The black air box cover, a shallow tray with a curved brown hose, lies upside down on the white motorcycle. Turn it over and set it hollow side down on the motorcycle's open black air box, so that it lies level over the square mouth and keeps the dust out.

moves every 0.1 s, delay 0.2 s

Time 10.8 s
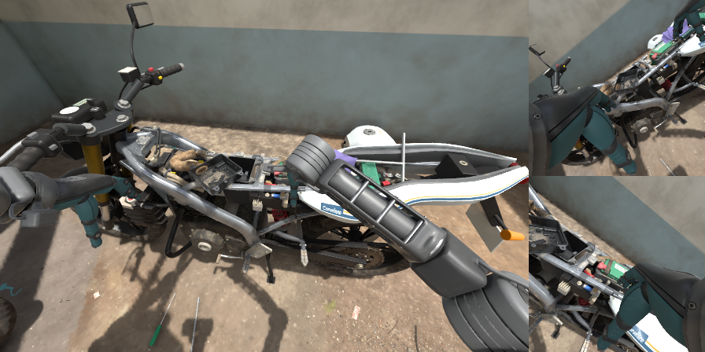C544 R524611353499600499517501599096t515488623i521606624m504606625r487607622e584584266 L423589312500600499484499401096t515512623i521394624m504394625r487393622e361591240

hold
R500498500 L500498500
R500492500e500492500 L500492500e500492500
R500483500e500483500 L500483500e500483500
R500475500e500476500 L500475500e500476500
R500471501e500473500 L500471501e500472501
R500472500e500474500 L500472500e500472501
R500473500e500474500 L500473500e500473501
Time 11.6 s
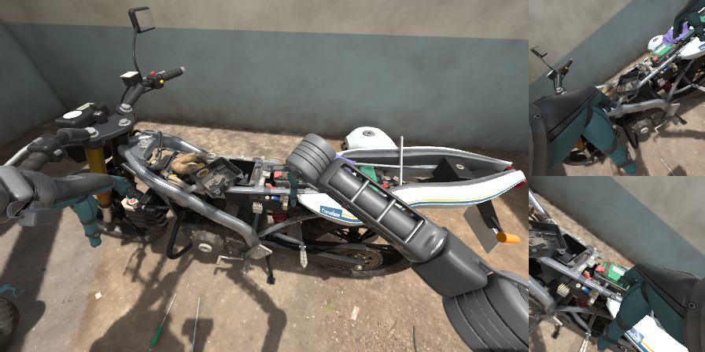C544 R524610352499600499517501599096t515488623i521606624m504606625r487607622e584582267 L423589312500600499484499401096t515512623i521394624m504394625r487393622e361589240

R500477500e500476500 L500476500e500476500
R500477500e500476500 L500477500e500476500
R500478500e500477500 L500478500e500477500
R500480500e500479500 L500480500e500480499
R500485500e501482499 L500485500e501485498
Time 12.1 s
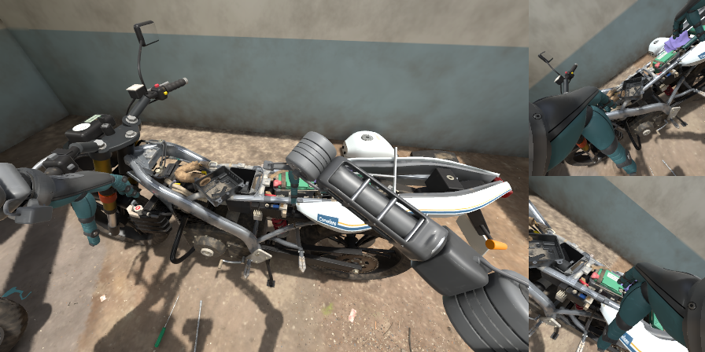C544 R524610353499600499517501599096t515488623i521606624m504606625r487607622e584582267 L423588312500600499484499401096t515512623i521394624m504394625r487393622e361588240

hold
hold
hold
hold
hold
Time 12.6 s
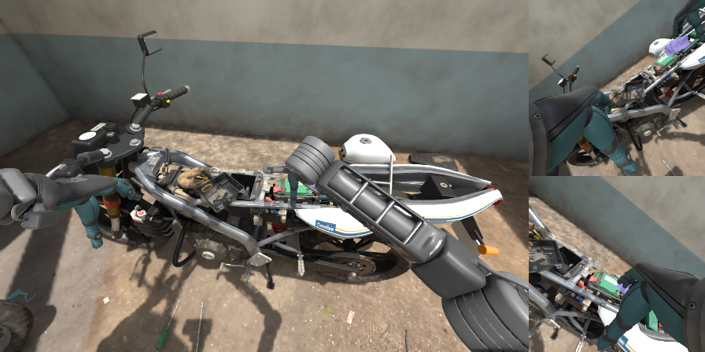C544 R524612352499600499517501599096t515488623i521606624m504606625r487607622e584584266 L423590312500600499484499401096t515512623i521394624m504394625r487393622e361591240

hold
B504500503
B513500511
B527500523
B541499534
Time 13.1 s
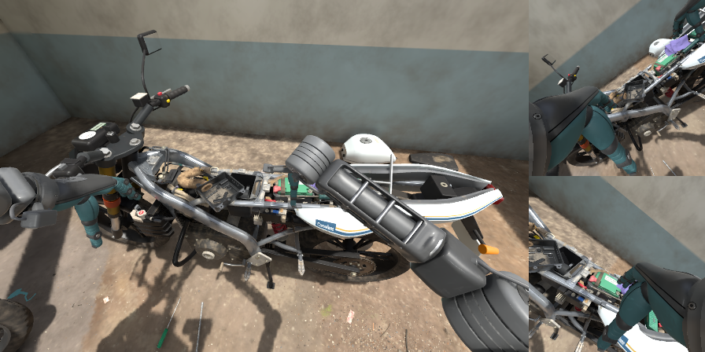C544 R524612352499600499517501599096t515488623i521606624m504606625r487607622e584584268 L423590312500600499484499401096t515512623i521394624m504394625r487393622e361591240

B553498544
B561496551
B565494556
B566491557
B565489556
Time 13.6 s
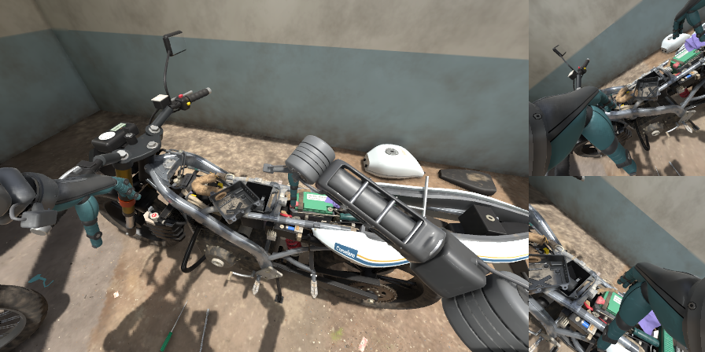C544 R523611352499600499517501599096t515488623i521606624m504606625r487607622e584584271 L423590312500600499484499401096t515512623i521394624m504394625r487393622e361591240

B560487553
B552487547
B541488539
B529490528
B516494516
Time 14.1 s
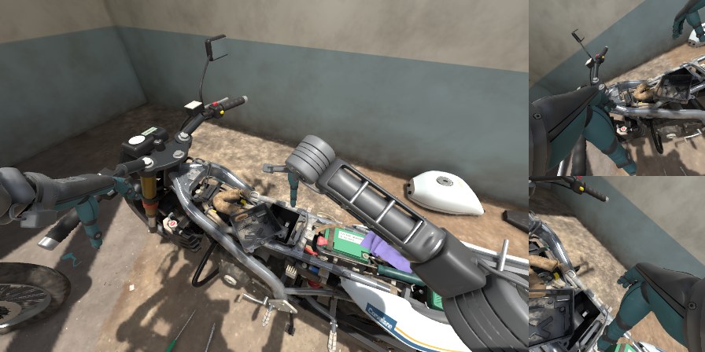C544 R524611353499600499517501599096t515488623i521606624m504606625r487607622e584584269 L423590312500600499484499401096t515512623i521394624m504394625r487393622e361591240

hold
hold
hold
hold
hold
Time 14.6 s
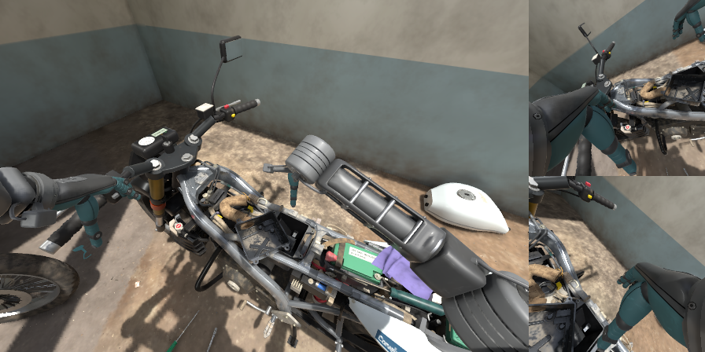C544 R523611352499600499517501599096t515488623i521606624m504606625r487607622e584584266 L423590312500600499484499401096t515512623i521394624m504394625r487393622e361591240

hold
hold
hold
hold
R499497500500501501500 L510505505501501500500t500496501i500504501m500505500r500505500
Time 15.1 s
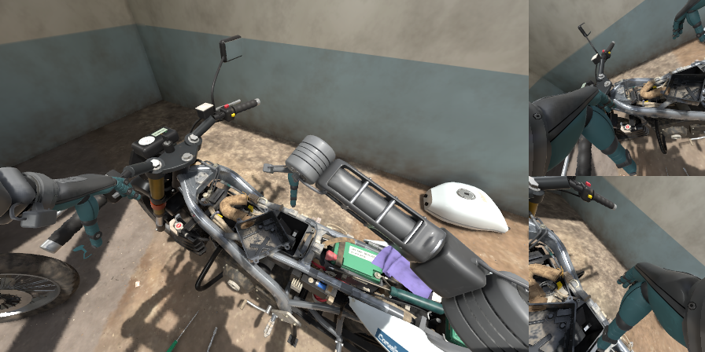C544 R524611352499600499517501599096t515488623i521606624m504606625r487607622e584584266 L423590312500600499484499401096t515512623i521394624m504394625r487393622e361591240

R497494500499502502500 L521512509502503500500t500489501i500512501m500512500r500512500
R496490501498503504500 L534518515504506500500i500513501m500512500r500512500
R495488501497503505500 L542522519506508500500t500487500i500512500m500512500r500512500
R495487501497504507500 L547524521507509500500t500488500i500511500m500512500r500512500
R495487501497505508500 L548524520507510500500t500487500i500511500m500512500r500512500
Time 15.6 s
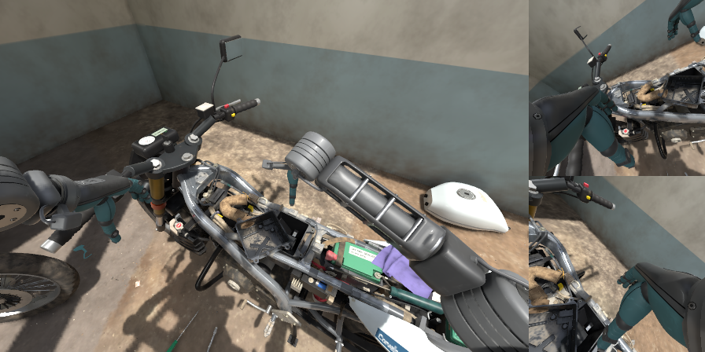C544 R522609353495600498520503598096t515488623i521606624m504606625r487607622e583583267 L432595317499600503478502402080t515502624i521407626m504405625r488405622e365594247

R496488501496505508500 L547524520506512501500t500487500i500511500m500512500r500512500
R495487501496505509500 L547524521505513501500t500488500i500511500m500512500r500512500
R495487502495506510500 L547524522504514501500t500501500i500501500m500501500r500506500
R496487502495506510500 L547524521504515502500t500493499i500505499m500502499r500506500
R496488501494505510500 L547524521503516502500t500498500i500504500m500504500r500503500
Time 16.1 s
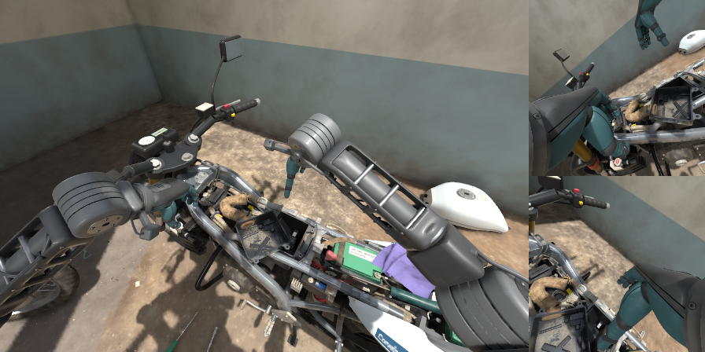C544 R519602353481598492527513595096t515488623i521606624m504606625r487607622e580580268 L456607327500599512460511409044t515483624i521424626m504424625r488423622e379606260

R496488501494505511500 L547524521502516502500t500496500m500505500
R495488501494505512500 L547525522500517502500t500498500m500504500
R495488501494505512500 L546525522499517502500t501488498i500506499m500502499
R495488501493505511500 L546526522497518502500t500498500i500500499m500501500
R495488501492505511500 L545526521496518502500t500494499i500504499m500502500
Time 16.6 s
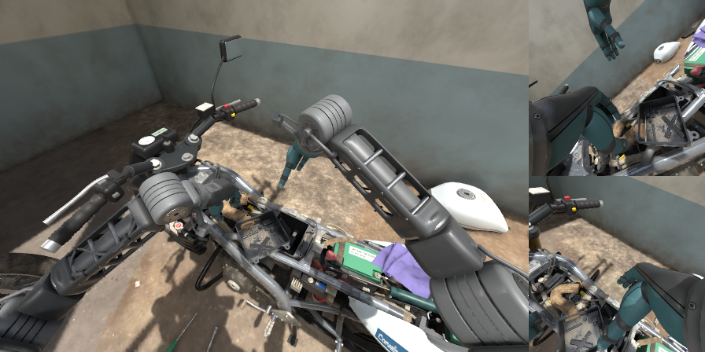C544 R516596353462591485532528591096t515488623i521606624m504606625r487607622e577579269 L480620338500599515435511425037t515480624i521428626m504427625r488427622e396613271

R495487501493504511500 L544528521495518502500t499505501i500497501m500500501
R496487501493504511500 L543529521495517502500i500498501
R495487501494504510500 L541529520494516501500
R494487501494503508500 L537527518494514500500
R495490501496502506500 L529523515496510500500
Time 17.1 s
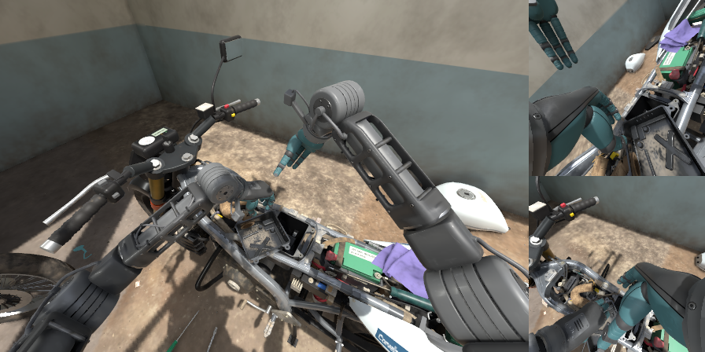C544 R513589353444580478531546583096t515488623i521606624m504606625r487607622e573576270 L502634349500600506415503447034t515478624i521428626m504428626r488427622e418612280

R496492501497501504500 L521519510497507500500
L511511505
hold
hold
hold
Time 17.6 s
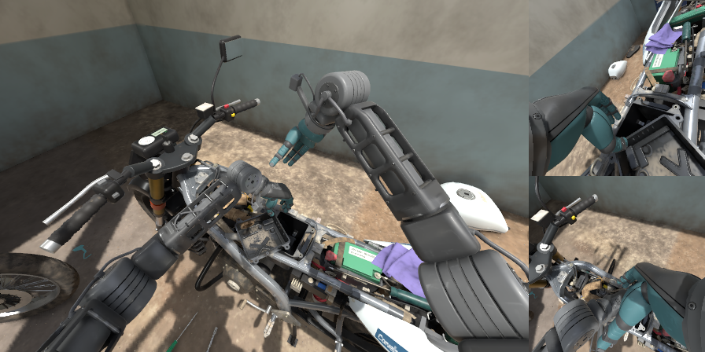C544 R511585354437574475530552580096t515488623i521606624m504606625r487607622e571574271 L513643354500600500409500459035t515479624i521428626m504428626r488427622e430611283

hold
L498507503
L495515505
L495524505500499501500
L496527503
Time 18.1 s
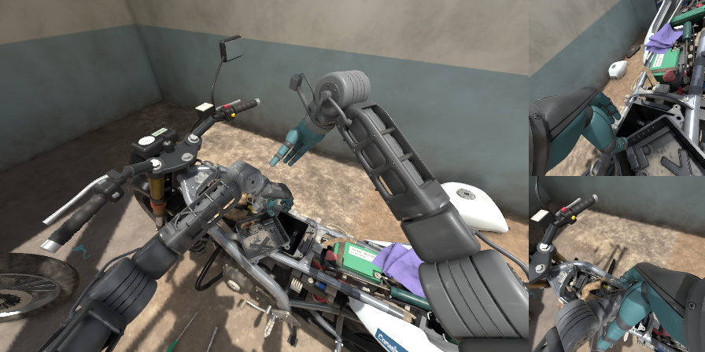C544 R511585354437574475530552580096t515488623i521606624m504606625r487607622e571574271 L513644355500600500409500459035t515479624i521428626m504428626r488427622e430612282

L498527502
L499524501t500495500i500506500m500506500r500505500
L500518501
L500513500t500495500i500506500m500506500r500505500
L500507500t500496500i500504500m500503500r500504500
